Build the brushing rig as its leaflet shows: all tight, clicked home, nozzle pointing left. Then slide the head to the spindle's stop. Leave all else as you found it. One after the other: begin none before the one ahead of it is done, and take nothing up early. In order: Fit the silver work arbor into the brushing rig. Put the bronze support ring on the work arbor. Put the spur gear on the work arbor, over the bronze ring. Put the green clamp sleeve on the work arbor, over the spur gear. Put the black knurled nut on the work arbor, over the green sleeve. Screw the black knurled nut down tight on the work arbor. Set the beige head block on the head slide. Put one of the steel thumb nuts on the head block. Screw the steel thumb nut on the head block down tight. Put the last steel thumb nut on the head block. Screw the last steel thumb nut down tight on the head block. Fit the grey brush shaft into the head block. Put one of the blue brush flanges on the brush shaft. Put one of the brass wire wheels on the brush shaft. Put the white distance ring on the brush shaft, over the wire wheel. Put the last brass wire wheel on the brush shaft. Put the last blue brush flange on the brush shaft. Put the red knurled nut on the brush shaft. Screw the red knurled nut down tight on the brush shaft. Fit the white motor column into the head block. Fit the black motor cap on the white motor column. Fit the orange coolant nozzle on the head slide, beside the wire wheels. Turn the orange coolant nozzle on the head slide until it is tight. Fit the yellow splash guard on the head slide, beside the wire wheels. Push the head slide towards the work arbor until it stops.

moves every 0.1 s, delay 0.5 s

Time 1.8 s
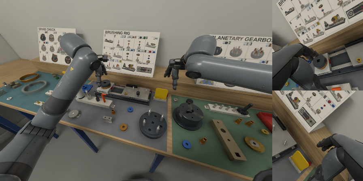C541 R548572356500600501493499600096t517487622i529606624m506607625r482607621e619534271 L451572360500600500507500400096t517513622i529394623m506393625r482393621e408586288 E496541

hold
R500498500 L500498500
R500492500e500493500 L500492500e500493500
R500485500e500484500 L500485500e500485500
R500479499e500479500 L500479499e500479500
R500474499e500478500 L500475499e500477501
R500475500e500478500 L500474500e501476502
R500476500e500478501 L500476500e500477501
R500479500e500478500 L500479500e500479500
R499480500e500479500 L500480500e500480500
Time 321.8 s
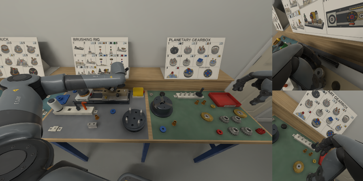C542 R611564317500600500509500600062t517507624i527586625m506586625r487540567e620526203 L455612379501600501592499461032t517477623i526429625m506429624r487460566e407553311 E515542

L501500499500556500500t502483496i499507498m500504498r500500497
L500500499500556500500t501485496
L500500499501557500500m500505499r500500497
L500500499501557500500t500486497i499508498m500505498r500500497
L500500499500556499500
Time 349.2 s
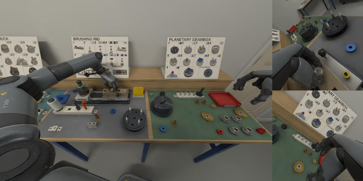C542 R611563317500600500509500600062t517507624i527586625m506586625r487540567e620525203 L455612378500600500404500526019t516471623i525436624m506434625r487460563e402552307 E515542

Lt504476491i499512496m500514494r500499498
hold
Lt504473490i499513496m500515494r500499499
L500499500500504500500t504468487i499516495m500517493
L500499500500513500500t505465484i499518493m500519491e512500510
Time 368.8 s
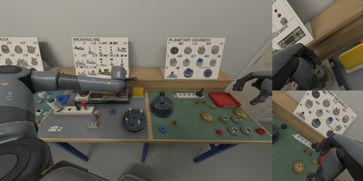C542 R611564317500600500509500600062t517507624i527586625m506586625r487540567e620526203 L478612378501600500523500403036t517479624i526427625m506427624r487460567e403544308 E515542

L500499499499482501500t500495500i500505500m500505500
L500499499499510501500t500499500i500501500m500501500
L500499499499536500500t500494498i500502499m500504498r500500499
L500500499500551500500t500488496i500504498m500506497r500500497
L500500499500555500500t501486496i500506498m500508497
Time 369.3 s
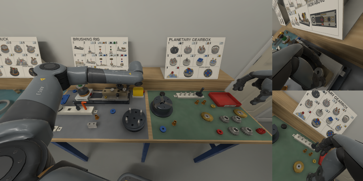C542 R611563317500600500509500600062t517507624i527586625m506586625r487540567e620526203 L478611379501600501595499468026t517475624i525432625m506434625r487460567e424547321 E515542

L499500499500556500500r500500497
L499500500501556500500t500486497m500508498r500500497
L499500500501556500500r500500497e464490471
L499500499500556500500t500486496r500500497
L499500500500552499500
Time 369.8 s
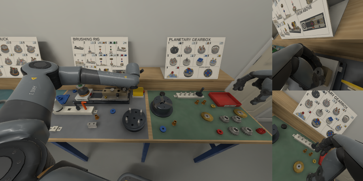C542 R611563317500600500509500600062t517507624i527586625m506586625r487540567e620526203 L478611379501600500570500429021t518472623i525435624m506435624r487460565e419545319 E515542

L499500500500545499500m500508497r500499497
L499500500500540499500
L499501501500537499500
L499501501500536500500t499487497r500499499e506494505
L499500501500535500500
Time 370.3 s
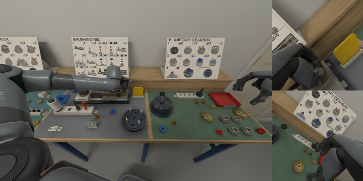C542 R611563317500600500509500600062t517507624i527586625m506586625r487540567e620526203 L479612378499600500475500403020t518472623i525436624m506435625r487460560e400541305 E515542

L499500501500536500500e507517511
L499500501500540500500e509530514
L499500501499545499500
L499500501499549499500
L500500501500553500500
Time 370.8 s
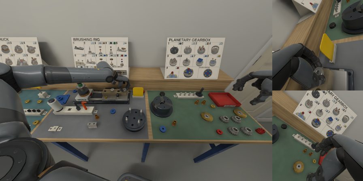C542 R611564317500600500509500600062t517507624i527586625m506586625r487540567e620526203 L478612378500600501417500444020t518472623i525436624m506435625r487458557e398538303 E515542

L500501501500556500500e548514530
L500500501499554500500
L501500500499536500500
L501500500499515500500
hold
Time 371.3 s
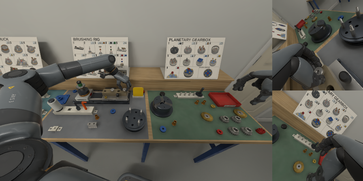C542 R611563317500600500509500600062t517507624i527586625m506586625r487540567e620526203 L478612378500600501402500521020t518471623i525435624m506435625r487458557e406549311 E515542

hold
L501500500500499500500t499492498i500503500m500506498r500499499
L501500500500495500500t500497499i500501500m500502499
L501500500500476500500t500501500i500499500m500499500r500501500
L501500500500456500500t500501500m500499500r500501501e458491481
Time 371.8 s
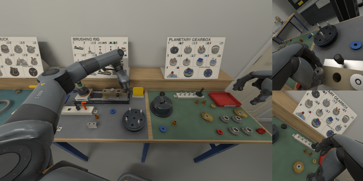C542 R611563317500600500509500600062t517507624i527586625m506586625r487540567e620526203 L477612378501600500434500575020t518472623i525436624m506435625r487458557e424553321 E515542

L500500499499446500500t500501500i500498500m500498500
L500500499499445499500t500501500i500498500m500497500
L500500499500449499500t500505500i500495500m500494500r500500501e465480472
L501500500500454499500t500505500i501494500m500494500r500501505
L501500500500457499500i500496500r500501505e483478481
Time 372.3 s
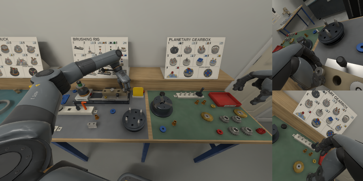C542 R611563317500600500509500600062t517507624i527586625m506586625r487540567e620526203 L478612378500600501417500556023t517474624i525434624m506434625r487458557e420553319 E515542

L500500500500461499500r500501506
L500499500501463499500r500501505
L501500499500463500500
L501500500500463500500
L501500501501462500500e502504503
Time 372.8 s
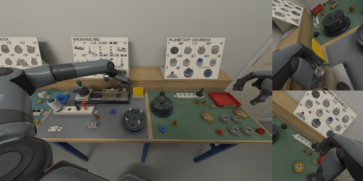C542 R611563317500600500509500600062t517507624i527586625m506586625r487540567e620526203 L478612378499600500406499467034t517478624i526428624m506428625r487459560e401544306 E515542

L501500501501458499500
L501500501501451499500
L500500501500446500500
L500500501500444501500e532507528
L500500501500444501500
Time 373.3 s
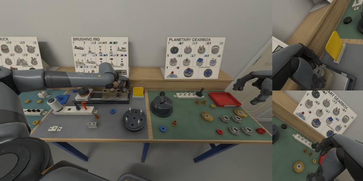C542 R611563317500600500509500600062t517507624i527586625m506586625r487540567e620526203 L478612378500600499448499414036t517479624i526427624m506427625r487460566e397540302 E515542

L500500501499444501500
L500500500499443500500t500495500i500504500m500505500
L500500500499444501500i499509500e544509521
Re500498501 L500500499498455501500t500495500m500505500e537502515
L500499499499476501500t500496500i500504500m500506500
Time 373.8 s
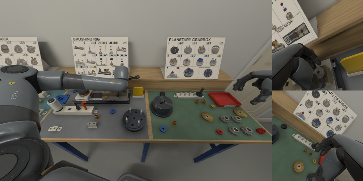C542 R611563317500600500509500600062t517507624i527586625m506586625r487540567e620526203 L478611378501600501539500408036t517479624i526427624m506427625r487460566e406544310 E515542

L499500499499504501500t500496500i500502500m500505500
L499500499500531500500t500501500i500499500m500501500
L499500499500548500500t500495499i500503500m500502499e465489485
L500500499500555500500t500489497i500505499m500504498r500500497
L500500499500557500500t501484496i499507498m500507497
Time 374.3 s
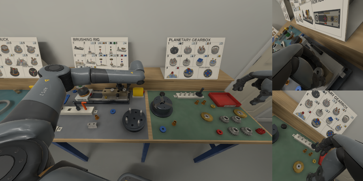C542 R611564317500600500509500600062t517507624i527586625m506586625r487540567e620526203 L478612379501600501597499475025t517475624i525435624m506432625r487460566e426549322 E515542

L500500499501557500500r500500497e459490472
L499500499501557500500t501484496i499508498m500508497r500500497
L499500499500556500500r500500497
L499500500500553500500r500500497
L499500500500547499500t500485496r500500497e489488486
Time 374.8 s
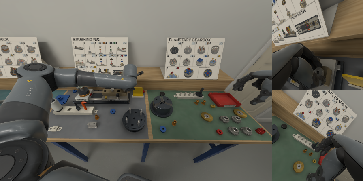C542 R611564317500600500509500600062t517507624i527586625m506586625r487540567e620526203 L478612379501600500558499419021t518473623i525436625m506435624r487460565e415546317 E515542

L498500500500541499500
L498500500500538499500
L498500500500536500500r500499498
L498500501501535500500
L499500501500536500500e506514509
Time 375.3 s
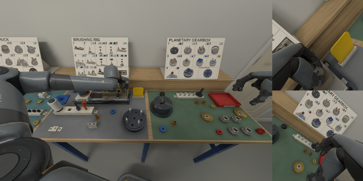C542 R611564317500600500509500600062t517507624i527586625m506586625r487540567e620526203 L479612378500600500470499405020t518472624i525437625m506435624r487460560e399542304 E515542

L499500501500539500500m500507498r500498499e509527514
L499500501500543499500
L499500501500549499500
L499500501500554500500
L500500501499556500500t500487496
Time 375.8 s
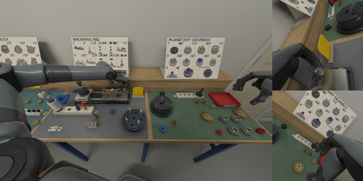C542 R611563317500600500509500600062t517507624i527586625m506586625r487540567e620526203 L478612378500600501412500452020t518472623i525436625m506435624r487459557e399538303 E515542

L500501501499556500500e553510528
L500500501500540500500t500488497i499507498
L501500500500518500500t500487496
L501500500t500486496
hold
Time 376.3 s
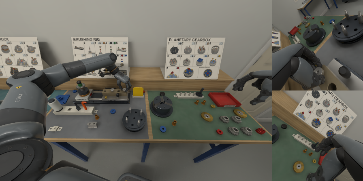C542 R611563317500600500509500600062t517507624i527586625m506586625r487540567e620526203 L478612378500600501407500537020t518472623i525436625m506435625r486457556e409550313 E515542

Li499507498
hold
Lt500490498i500505499m500505499
L501500500500499500500t500498500i500501500m500501500
L501500500500492500500t500501500i500499500m500499500
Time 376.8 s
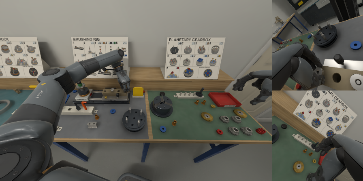C542 R611563317500600500509500600062t517507624i527586625m506586625r487540567e620526203 L478612378501600500434501575020t517472623i525437625m506435625r486457556e425553321 E515542

L501500500500472500500t500501500i500498500m500498500e473493489
L501500501500453500500t500501500i500498500m500498500
L499500500499445500500t500501500i500498500m500497500
L499499499499445499500t500506500i501492500m500493500r500501502e458482471
L500499499500450499500i501491500r500502506
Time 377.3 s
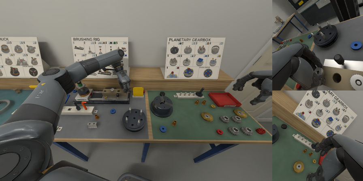C542 R611563317500600500509500600062t517507624i527586625m506586625r487540567e620526203 L478612378501600500432500573022t517474624i525436625m506435625r486457556e425553321 E515542

L501500499500454499500t500503500i501495500r500503507e477478478
L501501500500458499500r500502506
L500500500501462499500r500500505
L500500500501464500500
L501500500500464500500e496495495
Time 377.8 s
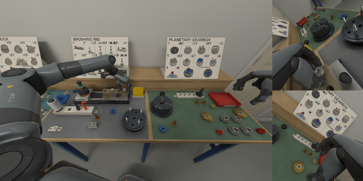C542 R611563317500600500509500600062t517507624i527586625m506586625r487540567e620526203 L478612378500600500400500496032t517478624i526430625m506429625r487458557e406548311 E515542

L501500500500463499500
L501500501501462499500
L501500501501457500500
L501500501500451500500e516507517
L500500501500446500500
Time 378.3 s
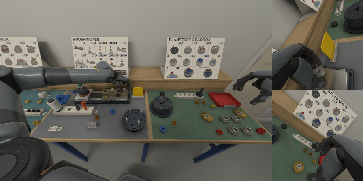C542 R611563317500600500509500600062t517507624i527586625m506586625r487540567e620526203 L478612378500600500428499430037t517480624i526426625m506426625r487460566e398540302 E515542

L500499501500444500500
L500500501500443500500e537508528
L500500501499443501500
L500500500499444501500t500495500i499506500m500506500
L500500499499444501500e543510520
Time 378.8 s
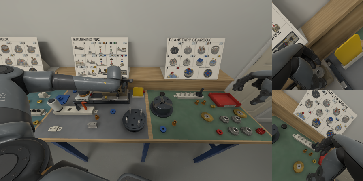C542 R611563317500600500509500600062t517507624i527586625m506586625r487540567e620526203 L478612378501600500500500400037t517480624i526426625m506426625r487459566e401542305 E515542

L500500499498457501500t499495500i499506500m500506500e536499514
L500499499498479501500t499495500i499506500m500506500
L500500499499507501500t500496500e499491499
L499500499500534500500t500500499i500502499m500502499
L500500499500550500500t500494498i500503499m500503498
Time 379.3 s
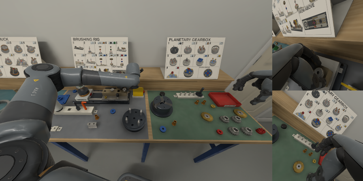C542 R611563317500600500509500600062t517507624i527586625m506586625r487540567e620526203 L478612379502600501587499450032t517477624i526429625m506429625r487459566e419547319 E515542

L500500499500555500500t501488497i500505498m500506497r500500497
L500500499501556500500t501484496i499507498m500507497
L500500499501557500500r500500497
L499500499500557500500t501484496i499507498m500507498r500500497
L499500500500556499500
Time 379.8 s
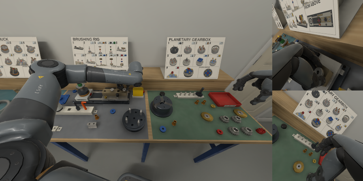C542 R611563317500600500509500600062t517507624i527586625m506586625r487540567e620526203 L478612379501600500585500447023t517475624i525435625m506435625r487459566e424544321 E515542

L499500500500553499500t500485496r500500497e480489479
L499500500500546499500r500500497
L499500500500540500500
L498500500500537500500r500499497
L498501501500536499500
